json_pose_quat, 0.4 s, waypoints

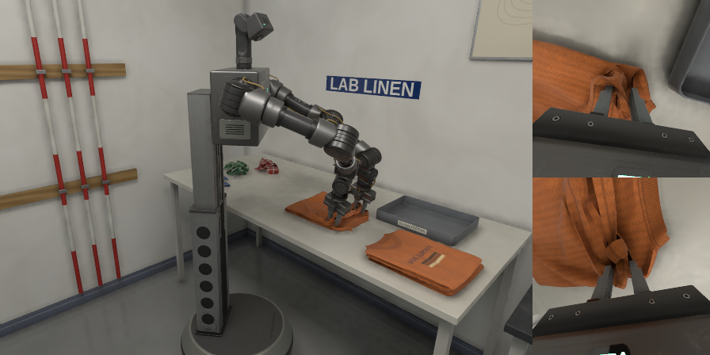R 441 9 39, -9 30 -95, 76 -60 -26, 29. L 570 159 39, -3 30 -95, 76 -61 -21, 30. Base. Camera 316 -1484 736, -11 94 -32, 99 12 1
{"right": {"position": [0.441, 0.009, 0.039], "rotation": [0.156, -0.893, -0.421, -0.023], "gripper": 0.029}, "left": {"position": [0.570, 0.159, 0.039], "rotation": [0.142, -0.895, -0.419, -0.049], "gripper": 0.030}, "base": [0.000, 0.000, 0.000]}

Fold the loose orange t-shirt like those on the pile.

{"right": {"position": [0.427, 0.023, 0.069], "rotation": [0.065, -0.905, -0.414, -0.067], "gripper": 0.030}, "left": {"position": [0.558, 0.172, 0.069], "rotation": [0.070, -0.903, -0.415, -0.084]}}
